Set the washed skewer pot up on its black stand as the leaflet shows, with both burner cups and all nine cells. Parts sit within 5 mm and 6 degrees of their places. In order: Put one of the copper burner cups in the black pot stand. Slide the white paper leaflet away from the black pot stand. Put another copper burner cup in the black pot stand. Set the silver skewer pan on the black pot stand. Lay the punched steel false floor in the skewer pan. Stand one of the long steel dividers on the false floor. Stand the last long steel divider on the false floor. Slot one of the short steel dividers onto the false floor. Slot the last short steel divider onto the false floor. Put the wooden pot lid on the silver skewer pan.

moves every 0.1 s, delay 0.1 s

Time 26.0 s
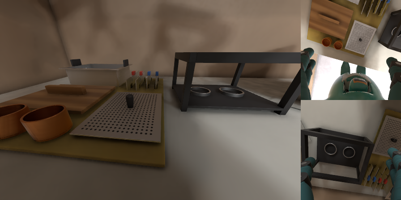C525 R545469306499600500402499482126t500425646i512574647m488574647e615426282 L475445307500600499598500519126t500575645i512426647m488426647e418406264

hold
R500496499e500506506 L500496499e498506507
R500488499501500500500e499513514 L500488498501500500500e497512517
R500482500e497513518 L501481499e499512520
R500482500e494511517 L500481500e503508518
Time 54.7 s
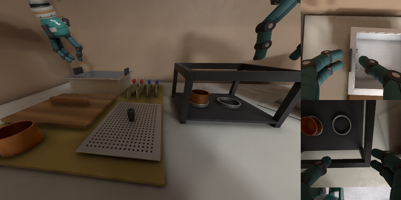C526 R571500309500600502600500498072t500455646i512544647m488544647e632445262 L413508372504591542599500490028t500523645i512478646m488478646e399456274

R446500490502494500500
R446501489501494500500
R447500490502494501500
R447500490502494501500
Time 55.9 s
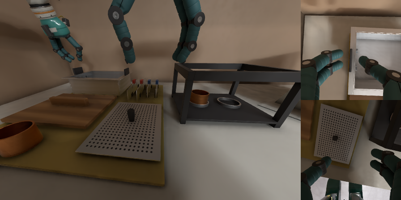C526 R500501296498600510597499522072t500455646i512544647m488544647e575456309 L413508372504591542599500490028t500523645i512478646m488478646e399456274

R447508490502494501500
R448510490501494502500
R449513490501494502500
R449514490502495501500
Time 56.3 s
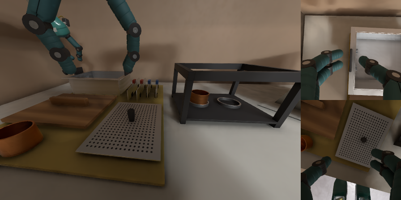C526 R477505292497599511595500531072t500455646i512544647m488544647e551458310 L413508372504591542599500490028t500523645i512478646m488478646e399456274

R449516490502495501500
R449516490502494502500
R450516491502494502500
R451517491502495502500
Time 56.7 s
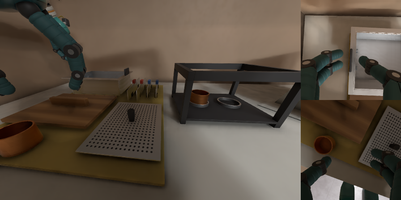C526 R455512287495599514592499539072t500455646i512544647m488544647e530460305 L413508372504591542599500490028t500523645i512478646m488478646e399456274

R457521492502495502500
R467523494501496501500
R482522497
R495518500
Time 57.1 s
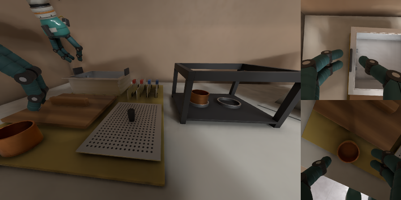C526 R438521284494599515590499544072t500455646i512544647m488544647e515464297 L413508372504591542599500490028t500523645i512478646m488478646e399456274

R500510501
hold
hold
R500506500500499501500
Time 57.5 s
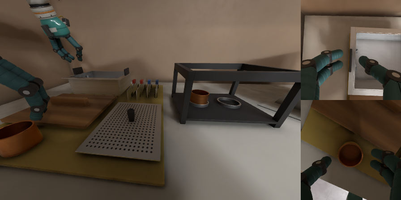C526 R438525284493599515590500544072t500455646i512544647m488544647e513467297 L413508372504591542599500490028t500523645i512478646m488478646e399456274

R499512500
R499515500
R499514500
R500513500
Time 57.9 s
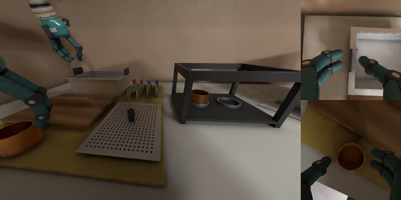C526 R437530284492599515589500545072t500455646i512544647m488544647e514469297 L413508372504591542599500490028t500523645i512478646m488478646e399456274

R500511500
R500506500501500500500
R500502500
hold
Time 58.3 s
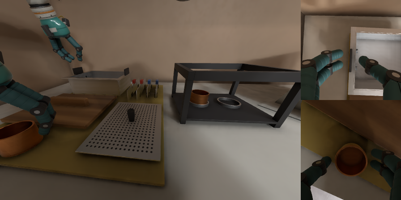C526 R437533284492598516589500545072t500455646i512544647m488544647e514471296 L413508372504591542599500490028t500523645i512478646m488478646e399456274

Rt500503500i500496500m500496500
Rt500511500i500488500m500488500
hold
Rt500511500i500489500m500489500
Rt500505499i500496500m500496500
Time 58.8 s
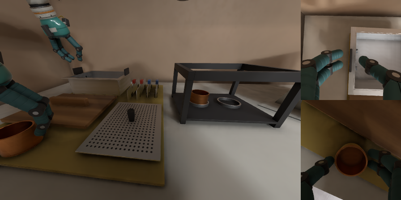C526 R437533284492598516589500545056t500463646i512536647m488535647e513471296 L413508372504591542599500490028t500523645i512478646m488478646e399456274

Rt500510497i500492498m500492498
Rt500516495i500488497m500488497
Rt500517496i500487497m500487497
R500498500t500517496i500487497m500486497
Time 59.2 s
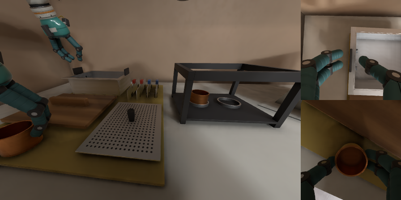C526 R437533284492598516589500545048t500467645i512532646m488532646e513471296 L413508372504591542599500490028t500523645i512478646m488478646e399456274

R500489500500501500500
R501479501500504500500
R507472503500510500500
R516470505500515500500
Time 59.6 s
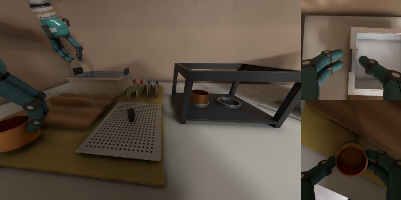C526 R438529284492598516590500543048t500467645i512532646m488532646e514469296 L413508372504591542599500490028t500523645i512478646m488478646e399456274

R526474508500518500500
R534480510500518500500
R537482512500518500500
R538483512500518499500
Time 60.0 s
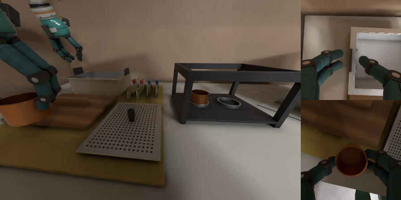C526 R448518288496598518598501519048t500467645i512532646m488532646e521463301 L413508372504591542599500490028t500523645i512478646m488478646e399456274

R539484512500519499500
R539484512499518500500e533488511
R540484513499518500500e535478509
R539483513500518499500e535478507
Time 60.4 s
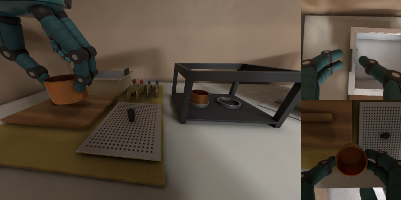C526 R465511293501598518600501492048t500467645i512532646m488532646e535459307 L413508372504591542599500490028t500523645i512478646m488478646e399456274

R539483512500518499500e534484505
R539483512500518499500e535480502
R539484513500519499500e536475499
R539485513500518499500
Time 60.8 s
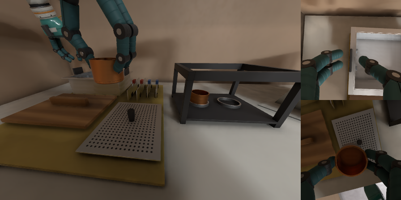C526 R483503298506598517594501465048t500467645i512532646m488532646e551450309 L413508372504591542599500490028t500523645i512478646m488478646e399456274

R540487513500518500500
R540489513499518500500
R540491513499518499500
R541493513500518499500
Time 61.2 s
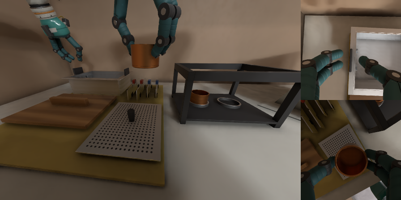C526 R500497304510598515580501441048t500467645i512532646m488532646e568445308 L413508372504591542599500490028t500523645i512478646m488478646e399456274

R541495513500518499500
R542497513500518499500
R542499513500519500500
R541500513500518500500e538497484
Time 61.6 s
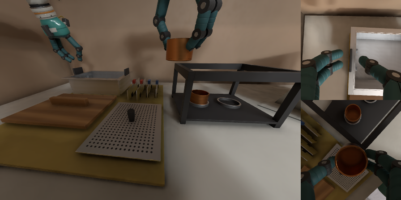C526 R519495310514598511561500421048t500467645i512532646m488532646e585444305 L413508372504591542599500490028t500523645i512478646m488478646e399456274

R542500513500518499500
R542499514500518499500
R542499514500518500500
R542500514500518500500
